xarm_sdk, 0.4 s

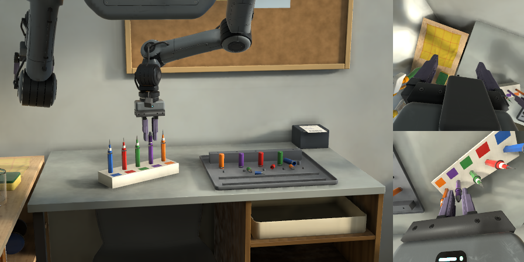R 374 -13 132, 0 0 -100, -10 99 0, 20. L 466 368 326, 40 19 -90, 17 -98 -12, 94. Base. Camera -1459 81 579, 96 -13 -23, -14 -99 0
right.set_servo_cartesian([373.8, -13.0, 131.9, -179.9, 0.0, -174.2])
right.set_gripper_position(179)
left.set_servo_cartesian([466.2, 368.1, 326.1, -172.1, -25.1, 6.6])
left.set_gripper_position(850)
base.move(0.0, 0.0, 0.0)

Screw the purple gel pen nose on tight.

right.set_servo_cartesian([374.1, -13.9, 131.6, -180.0, 0.0, -142.1])
left.set_servo_cartesian([466.2, 368.1, 326.2, -172.0, -25.1, 6.5])
base.move(0.0, 0.1, 0.0)
